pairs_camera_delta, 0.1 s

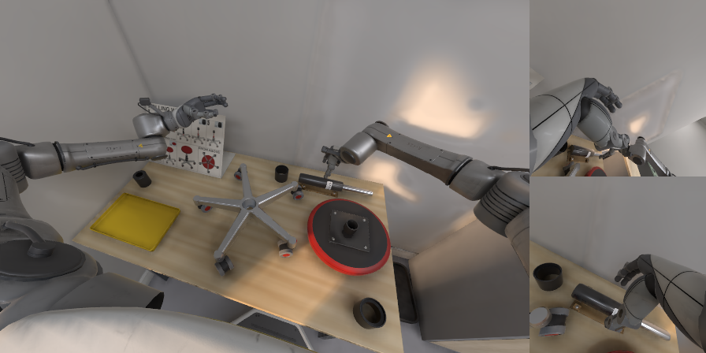R 256 -36 816, -19 62 76, 28 -71 65, 73, tips 11 6 134, 26 95 135, 7 95 135, -11 44 71. L -148 -219 619, 94 13 -32, -31 71 -63, 54, tips 13 -15 134, 26 -86 135, 6 -86 135, -11 -44 72. Base. Head 16 49. Camera 1424, 0 -66 -75

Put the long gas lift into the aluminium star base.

R: position x=+41 y=+10 z=+20 rotation rx=+1.4 ry=-1.7 rz=+1.8 grip=-1 thumb thumb_x=+0 thumb_y=+0 thumb_z=+0 index index_x=+0 index_y=+0 index_z=+0 middle middle_x=+0 middle_y=+0 middle_z=+0 ring ring_x=+0 ring_y=+1 ring_z=+0 | L: position x=+0 y=+0 z=+0 grip=-1 thumb thumb_x=+0 thumb_y=+0 thumb_z=+0 index index_x=+0 index_y=+0 index_z=+0 ring ring_x=+0 ring_y=+0 ring_z=+0 | base forward=+0 left=+0 turn_left=+0.0
